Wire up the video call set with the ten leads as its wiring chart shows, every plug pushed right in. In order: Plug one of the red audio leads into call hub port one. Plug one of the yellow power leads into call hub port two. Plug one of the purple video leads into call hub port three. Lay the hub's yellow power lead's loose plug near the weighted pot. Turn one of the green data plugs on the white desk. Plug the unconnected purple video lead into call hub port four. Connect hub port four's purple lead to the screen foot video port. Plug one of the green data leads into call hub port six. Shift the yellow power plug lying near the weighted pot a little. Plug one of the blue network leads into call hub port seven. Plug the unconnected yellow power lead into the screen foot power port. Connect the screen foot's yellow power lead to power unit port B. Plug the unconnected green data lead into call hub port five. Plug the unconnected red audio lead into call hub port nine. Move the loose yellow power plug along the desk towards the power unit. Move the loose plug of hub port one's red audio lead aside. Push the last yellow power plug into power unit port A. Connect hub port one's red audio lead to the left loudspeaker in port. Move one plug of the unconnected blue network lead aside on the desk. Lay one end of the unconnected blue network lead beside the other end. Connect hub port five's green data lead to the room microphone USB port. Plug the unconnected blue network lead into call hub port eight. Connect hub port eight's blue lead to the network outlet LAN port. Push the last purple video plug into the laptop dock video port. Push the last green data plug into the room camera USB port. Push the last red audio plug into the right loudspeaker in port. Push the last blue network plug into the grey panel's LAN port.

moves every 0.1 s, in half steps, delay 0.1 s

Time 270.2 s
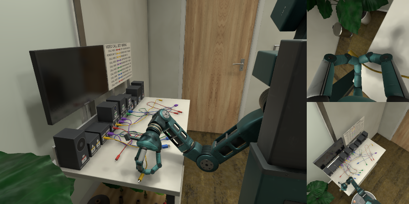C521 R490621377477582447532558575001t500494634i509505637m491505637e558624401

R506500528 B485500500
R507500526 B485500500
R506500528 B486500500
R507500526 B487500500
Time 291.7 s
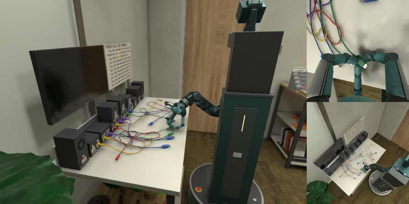C521 R526629481457586472572551546013t500492634i516509636m484509636e618623519

Ri490494494m510494494
R498494504500496500500t500501499i490494493m510494493
R495474515500484500500t500502499i489494493m511494493
R489462526500470500500i488493492m512493492
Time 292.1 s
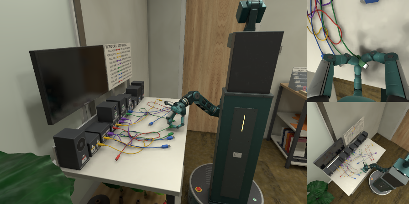C521 R526628482458586471571551548011t500494632i516509637m484509637e618623519

R483474534500460500500t500502499i488493491m512493491
R478492538500452500500i487493491m513493491
R476498542500448500500t500501499i486492490m513492490
R478498543498448499500t500501499i486492489m514492489
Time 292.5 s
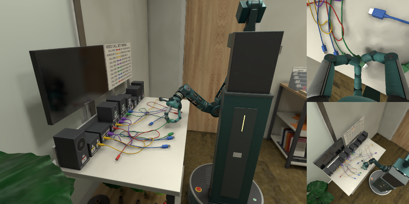C521 R522624489469586460552551569010t500496631i516509637m484509637e607619524

R478500543498448499500t500501499i485491489m515492489
R476502542500448500500t500502499i485491488m515491488
R476506542500450500500i484491488m516491488
R478512538500452500500t500502499i483490487m516490487
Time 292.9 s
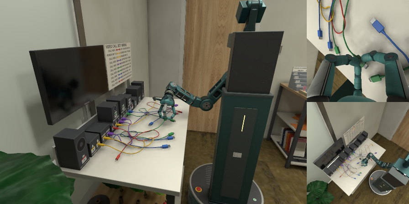C521 R518624498487586450521551583009t500498630i516509637m484509637e591611531

R484520532501460498500i483490486
R488526523501470498500
R494532512500484500500m517490487
R499530506502494501500
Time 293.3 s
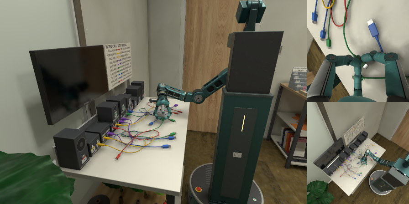C521 R515629504501585448498552585008t500499629i516509637m484509637e578599537

R501522503
R500514500
hold
hold
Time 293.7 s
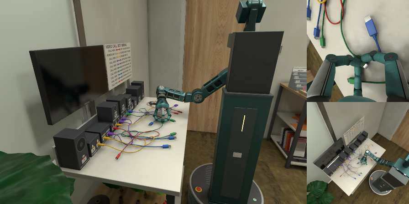C521 R515633505502586449497551586008t500499629i516509637m484509637e578598537

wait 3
R501500498
hold
R501500498
hold
hold
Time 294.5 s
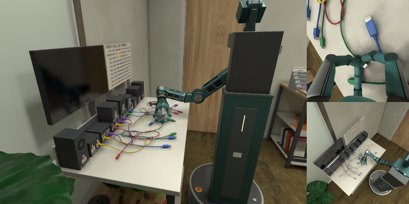C521 R515633504501586449497551586008t500499629i516509637m484509637e578599537

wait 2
Rt500498501i485491488m515491488
Rt500490504i492495494m508495494
Rt500482506i501500498m499501498
Rt500481506i504502500m496502500
Ri505503500m495503500
